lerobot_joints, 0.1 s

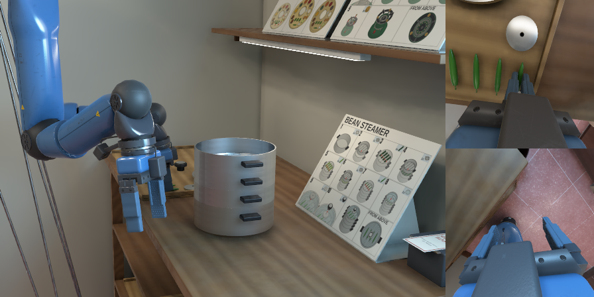R joints 60 -5 123 0 -108 -24, 251 -515 171, 9 -15 -98, -60 -80 7, 94. L joints -12 -3 95 -2 -82 12, 445 147 28, 17 0 -98, 0 -100 0, 11. Torso joints 794. Base. Camera 39 -1585 559, 31 92 -23, 95 -32 1
{"right_j1.pos": 60.2, "right_j2.pos": -4.5, "right_j3.pos": 122.8, "right_j4.pos": -0.1, "right_j5.pos": -108.1, "right_j6.pos": -23.6, "right_grip.pos": 100, "left_j1.pos": -12.0, "left_j2.pos": -3.5, "left_j3.pos": 95.5, "left_j4.pos": -2.2, "left_j5.pos": -82.2, "left_j6.pos": 12.3, "left_grip.pos": 11, "t1.pos": 793.7, "forward.pos": 0.0, "left.pos": 0.0, "turn_left.pos": 0.0}

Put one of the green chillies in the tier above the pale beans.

{"right_j1.pos": 60.3, "right_j2.pos": -4.5, "right_j3.pos": 122.7, "right_j4.pos": -0.1, "right_j5.pos": -108.1, "right_j6.pos": -23.7, "right_grip.pos": 100, "left_j1.pos": -12.4, "left_j2.pos": -3.5, "left_j3.pos": 99.4, "left_j4.pos": -2.3, "left_j5.pos": -86.1, "left_j6.pos": 12.6, "left_grip.pos": 10, "t1.pos": 793.7, "forward.pos": 0.0, "left.pos": 0.0, "turn_left.pos": 0.0}
